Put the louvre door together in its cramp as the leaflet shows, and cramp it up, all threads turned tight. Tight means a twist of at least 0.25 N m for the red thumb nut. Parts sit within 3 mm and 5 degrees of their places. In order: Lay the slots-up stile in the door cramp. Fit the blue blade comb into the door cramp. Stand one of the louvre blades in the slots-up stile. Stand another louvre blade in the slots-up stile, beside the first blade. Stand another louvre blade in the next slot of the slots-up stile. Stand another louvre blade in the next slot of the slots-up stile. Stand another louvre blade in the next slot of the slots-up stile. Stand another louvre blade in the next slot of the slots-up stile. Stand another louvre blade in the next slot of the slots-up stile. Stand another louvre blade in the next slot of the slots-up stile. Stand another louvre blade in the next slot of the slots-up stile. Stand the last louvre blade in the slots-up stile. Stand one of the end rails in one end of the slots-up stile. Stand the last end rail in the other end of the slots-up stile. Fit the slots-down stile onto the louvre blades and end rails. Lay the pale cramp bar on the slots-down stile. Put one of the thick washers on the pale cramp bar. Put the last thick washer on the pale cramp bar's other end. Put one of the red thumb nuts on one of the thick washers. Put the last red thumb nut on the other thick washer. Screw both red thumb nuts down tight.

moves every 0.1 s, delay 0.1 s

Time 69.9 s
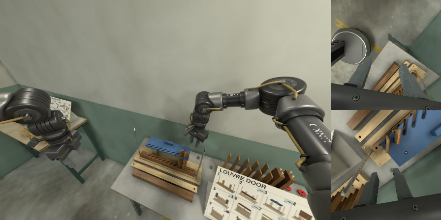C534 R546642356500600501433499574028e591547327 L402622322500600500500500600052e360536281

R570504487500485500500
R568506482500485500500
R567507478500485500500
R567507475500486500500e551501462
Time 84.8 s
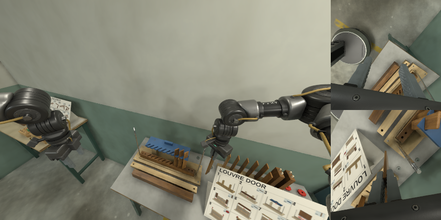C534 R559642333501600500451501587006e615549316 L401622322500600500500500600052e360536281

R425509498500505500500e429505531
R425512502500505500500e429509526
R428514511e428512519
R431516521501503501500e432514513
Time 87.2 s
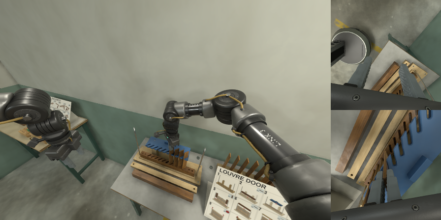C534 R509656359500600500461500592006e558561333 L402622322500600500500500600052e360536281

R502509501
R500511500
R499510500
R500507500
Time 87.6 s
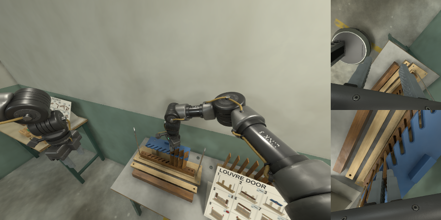C534 R510660360500600500461500592006e559563333 L401622322500600500500500600052e360536281

hold
R501503500
hold
hold
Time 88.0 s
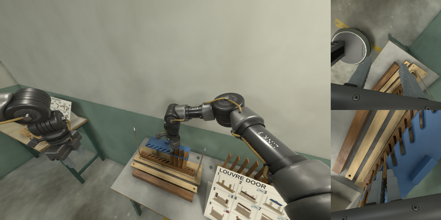C534 R510660360500600500461500592006e558564333 L402622322500600500500500600052e360536281

R501503500500500500522
hold
hold
hold
hold
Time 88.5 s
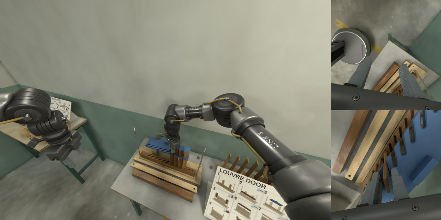C534 R510661360500600500461500592028e558564333 L402622322500600500500500600052e360536281

hold
R500493499e498492500
R500482500
R500471500500498500500
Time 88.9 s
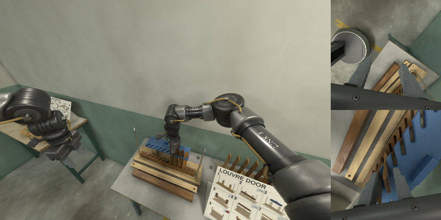C534 R510661360500600500461500592028e558564333 L402623322500600500500500600052e360536281

R502466500500496500500
R511464500500490500500
R527466499500482500500
R546474498500478500500
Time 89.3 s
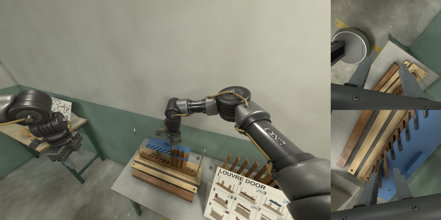C534 R513648360500600501453499588028e564554332 L402624322500600500500500600052e360537281

R561483498499480500500e553479492
R570493496499485500500e560485488
R572499494500489500500
R571501491500492500500
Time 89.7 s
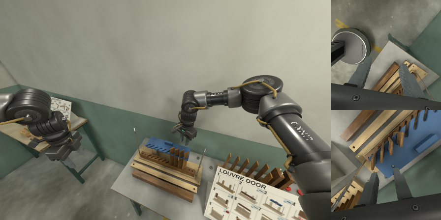C534 R532641359500600500434500576028e580546330 L401623322500600500500500600052e360536281

R570502488500493499500
R570503485499494499500
R569503483500495500500e555498472
R569503480500495500500
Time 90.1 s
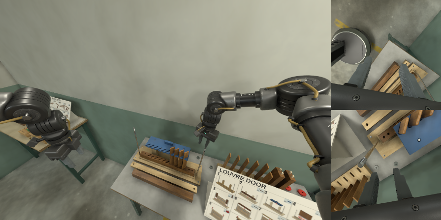C534 R559641354500600501427500568028e603545321 L401622322500600500500500600052e360536281

R567503478500495500500
R567503476500495500500
R566503474500495500500
R566503473500495499500e549515453
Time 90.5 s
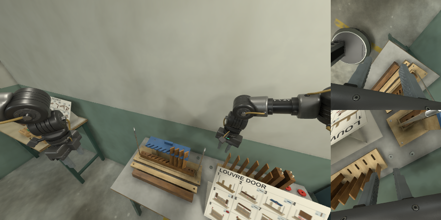C534 R584643346500600501423499563028e624546307 L401622322500600500500500600052e360536281

R565504473500494499500e543515452
R566505473500494499500
R566506473500493500500
R565508473500492500500
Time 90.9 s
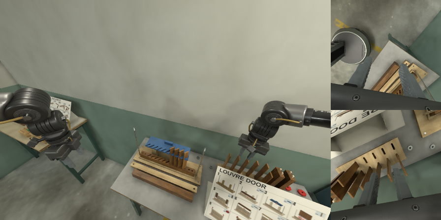C534 R610644335500600501418500557028e641551288 L401622322500600500500500600052e360536281

R565511474500490499500
R562516477500489499500
R555522481500488499500
R540526487499490500500
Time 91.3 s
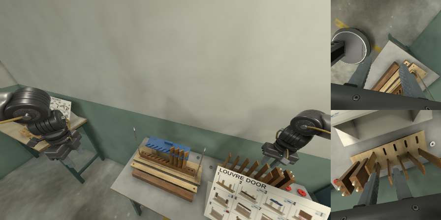C534 R637649324500600501411499545028e652560267 L401622322500600500500500600052e360536281

R522527493500493499500
R508521498500497499500
R501511500
hold
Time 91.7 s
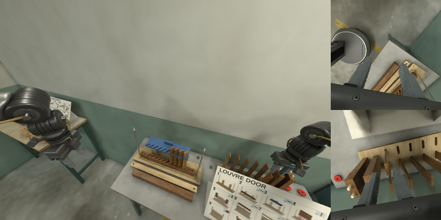C534 R645658320500600500407500537028e652562266 L401622322500600500500500600052e360536281

hold
hold
R500510500e500507501 Le499500500
R500520501e498510505
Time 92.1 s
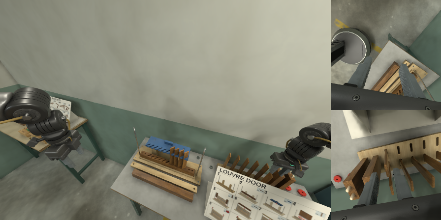C534 R645658321500600500407500538028e653562267 L401622322500600500500500600052e360536281

R500527500
R500525502
R500521500
R500516499
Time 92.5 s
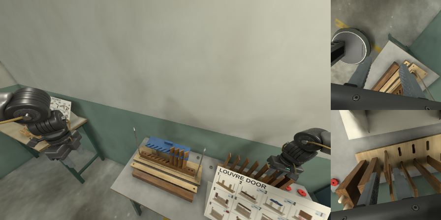C534 R645667321500600500407500538028e651566269 L401622322500600500500500600052e360536281

R500509499
hold
hold
hold
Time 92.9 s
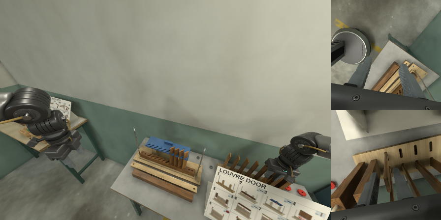C534 R645672321500600500407500538028e651567271 L401622322500600500500500600052e360536281

R500500500500500500472
hold
hold
hold
hold
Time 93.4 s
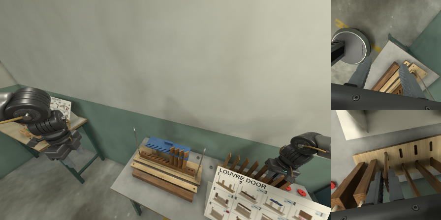C534 R645672321500600500407500538007e651567271 L401622322500600500500500600052e360536281

hold
R500493500
R500482500
R499472500
R498467500
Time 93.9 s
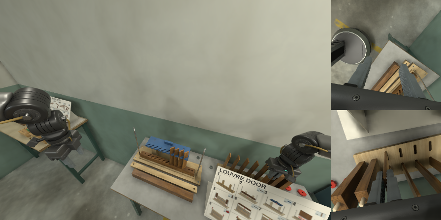C534 R645669321500600500407500538006e651566269 L401622322500600500500500600052e360536281

R493464503
R485461507500501500500
R470462513
R454466518499502500500
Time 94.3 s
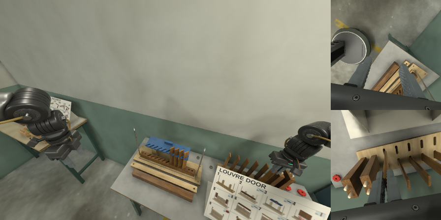C534 R642654323500600501408500538006e652563267 L401622322500600500500500600052e360536281

R440473522499503500500
R433481522499505500500e480484543
R430488519500506500500e477482544
R428491516500508501500e472483546
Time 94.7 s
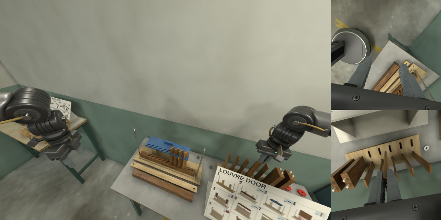C534 R619644331501600500410501543006e645557283 L401622322500600500500500600052e360536281

R428494510500510501500e467481546
R427496505500512501500e463484546
R427497500500514500500e461486544
R426498496500516501500e459492542
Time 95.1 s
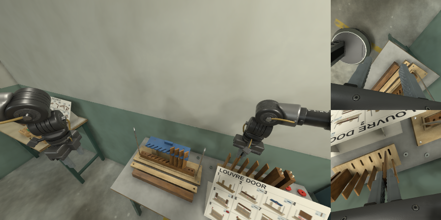C534 R595642335501600501415500553006e636552296 L401622322500600500500500600052e360536281

R427499493500517501500e454495541
R428501492500517501500e450498540
R428503492500517500500e443500540
R427504495500516500500e438503538
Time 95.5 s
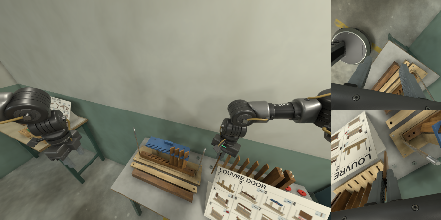C534 R568642333501600501428500570006e619549312 L402622322500600500500500600052e360536281

R427506499500514501500e435504533
R428508504500513501500
R430510510500511501500
R431511516500509500500
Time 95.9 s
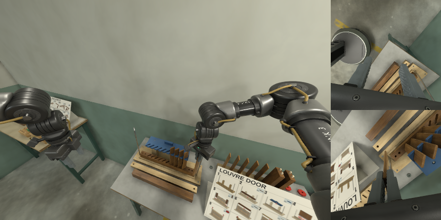C534 R540644333501600501443500582006e594551326 L402622322500600500500500600052e360536281

R433512523500508500500
R435514528500507500500
R439515534501507501500e436512503
R442515539501507501500
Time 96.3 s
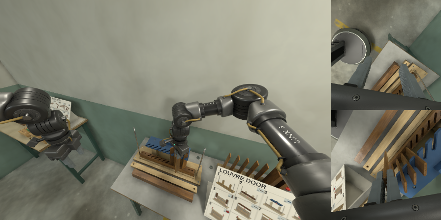C534 R514649342501600499453501588006e568556332 L402622322500600500500500600052e360536281

R453513537501506500500
R465511530501504500500
R479506521501503500500
R492503511501501501500
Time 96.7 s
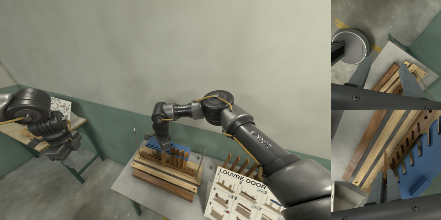C534 R495655355501600499460501592006e545561331 L402623322500600500500500600052e360536281

R500500504
hold
hold
hold
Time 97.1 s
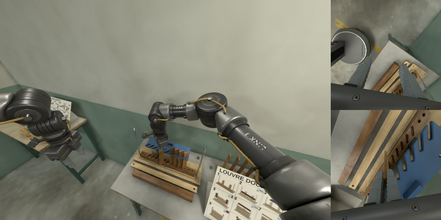C534 R492656358500600500461500592006e542563331 L401623322500600500500500600052e360536281

hold
R504500503
R510500505
R514500507
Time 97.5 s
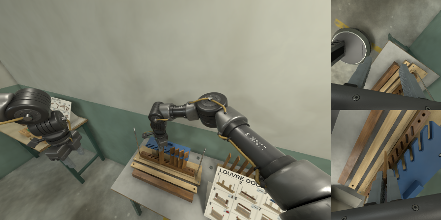C534 R493656358500600500461500592006e542563331 L402623322500600500500500600052e360536281

R516499507
R517499507
R518500507
R515503506
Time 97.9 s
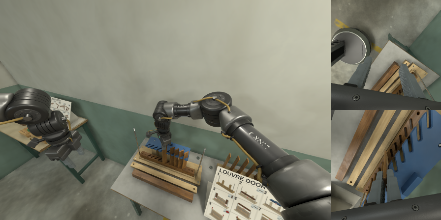C534 R498655361500600500461500592006e547562332 L401623322500600500500500600052e360536281

R512506505
R506508503
R502509501
R500511500
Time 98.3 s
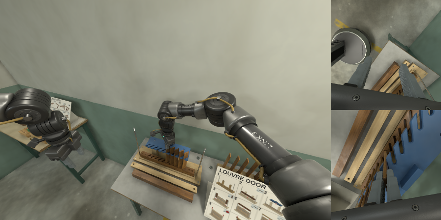C534 R503657363500600500461500592006e550563332 L401623322500600500500500600052e360536281

R500511499
R500507500
hold
hold
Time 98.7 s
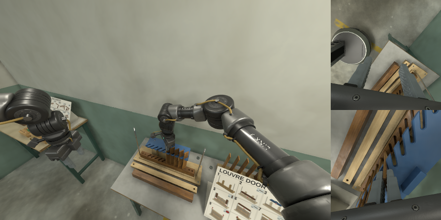C534 R503661363500600500461500592006e550566332 L402623322500600500500500600052e360536281

hold
R500502500500500500522
hold
hold
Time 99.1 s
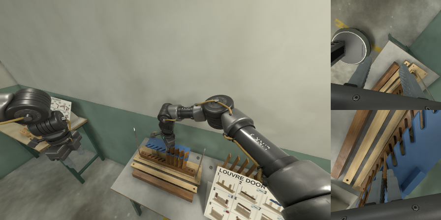C534 R503661363500600500461500592014e549566332 L402623322500600500500500600052e360536281

hold
R501498499
R501488499
R501476500500501500500
